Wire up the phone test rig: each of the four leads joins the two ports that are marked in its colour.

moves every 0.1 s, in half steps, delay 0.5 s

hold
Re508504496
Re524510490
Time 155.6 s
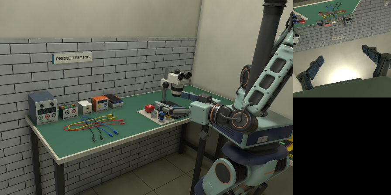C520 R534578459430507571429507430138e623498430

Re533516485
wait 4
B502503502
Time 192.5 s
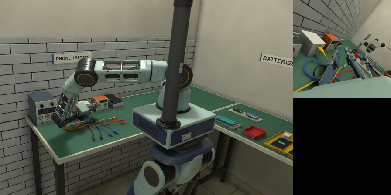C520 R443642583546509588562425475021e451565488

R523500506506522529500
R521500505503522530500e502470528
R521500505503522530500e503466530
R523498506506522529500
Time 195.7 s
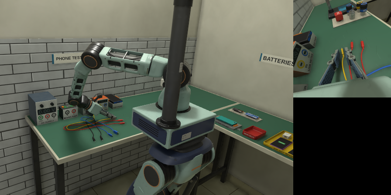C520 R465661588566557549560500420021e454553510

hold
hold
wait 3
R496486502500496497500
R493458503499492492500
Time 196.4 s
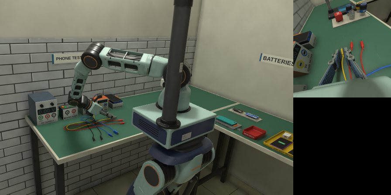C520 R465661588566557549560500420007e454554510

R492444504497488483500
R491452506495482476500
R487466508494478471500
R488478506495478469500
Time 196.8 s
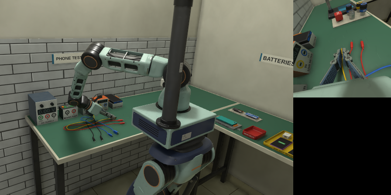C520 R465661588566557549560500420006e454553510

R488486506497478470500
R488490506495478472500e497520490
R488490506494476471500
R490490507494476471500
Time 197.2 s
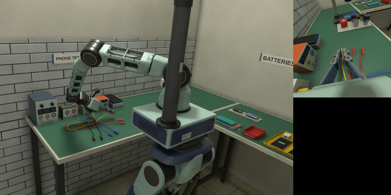C520 R463651589567549555568488428006e454550506

R491490506497478470500
R489492505497478470500
R489492505495476472500
R491492506495478472500
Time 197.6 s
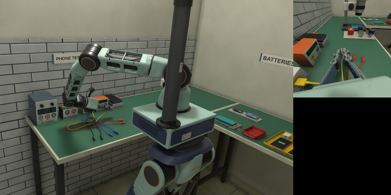C520 R460647591566537565575470441006e453555504

R491492506495478472500
R491494506495476472500
R492494504495476472500
R492494504497478470500
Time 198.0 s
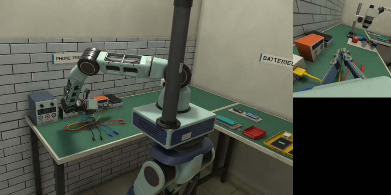C520 R458645592561525575575451456006e452559499

R494494505497478470500
R494496505497478470500
R492496504495478472500
R492498504495478472500
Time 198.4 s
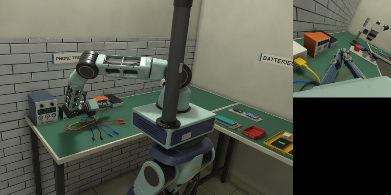C520 R456644593551516584569434471006e451561493

R493498503497478470500
R495498504497478470500
R494498505495476472500
R494500505497476470500
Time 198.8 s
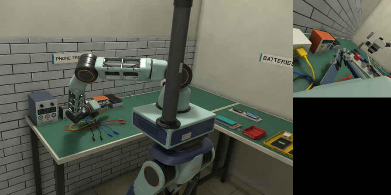C520 R454643595539509592556419484006e451563488

R493500503498478472500
R492502504498478472500
R492502504495480472500
R493502507497480470500
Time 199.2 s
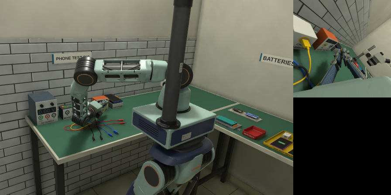C520 R453642596524505597539408495006e452565482

R493504507497480473500
R491504509498484479500
R489504509499488484500
R490506510500492490500
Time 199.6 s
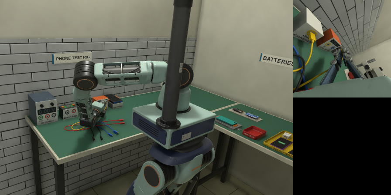C520 R451642597508503600518402502006e453568477

R494506508499496494500
R496502505
R498500503498498499500
hold
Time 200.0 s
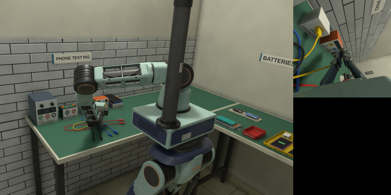C520 R449643598495505600499400505006e453571474

hold
hold
hold
hold
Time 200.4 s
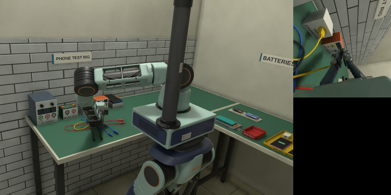C520 R448644600493506600495400506006e453572474

R499530502500500503500
R496556505
R490550510
R487530515
R488514513497500500500
R491504509
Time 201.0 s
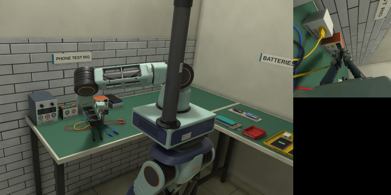C520 R448644600492506599495400506006e453574475

R493498507
R494498508502498501500
R491498509503498500500
R490498510504498498500
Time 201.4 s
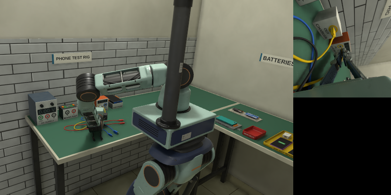C520 R446654603492506600496400506006e454580480

R490498510
hold
hold
R487496511
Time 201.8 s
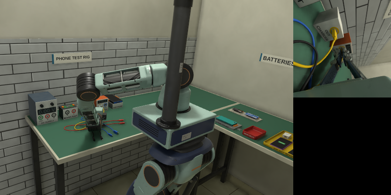C520 R445654604492507599496400507006e454580481

R486496512
R485496514504496501500
R484494516506496499500
hold
R485494514504496501500
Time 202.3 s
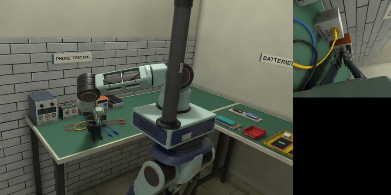C520 R445654604492506600495400506006e454580481

hold
hold
R485494514
R484494516
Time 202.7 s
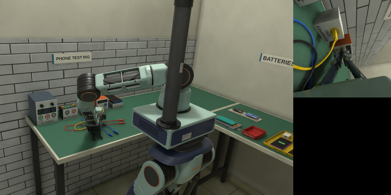C520 R444654605492506600494400506006e454580482

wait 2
R489496509
R496498502502498501500
R501500498502500501500
R502502497503500500500
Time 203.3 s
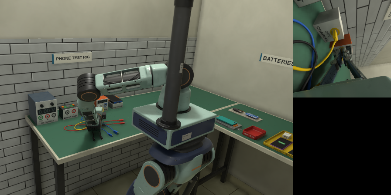C520 R444654605492506600495400506006e454580482

R504502495
hold
hold
R500500500500500500500
hold
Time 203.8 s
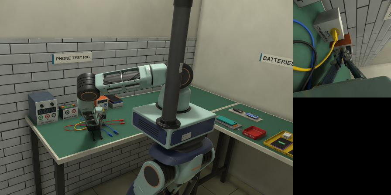C520 R444654605492506599495400506006e454580482

hold
hold
R501500498500500500515
hold
hold
